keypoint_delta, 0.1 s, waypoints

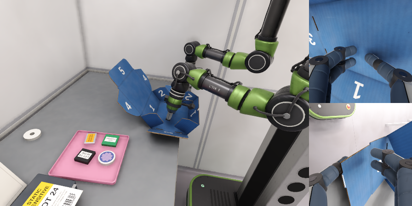R 218 483 928, -9 75 -66, -14 -66 -73, 34, tips 0 -26 146, 12 25 147, -12 25 147. L 104 486 691, 0 87 49, -34 46 -82, 14, tips 0 16 145, 12 -15 147, -12 -15 146. Base. Camera 512, 3 53 85, 100 -6 0

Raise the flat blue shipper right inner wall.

R474424470493503508496513512t500500500i500500500m500500500 L500506499494509483506492514t500518504i500500500m500500500 B500500500
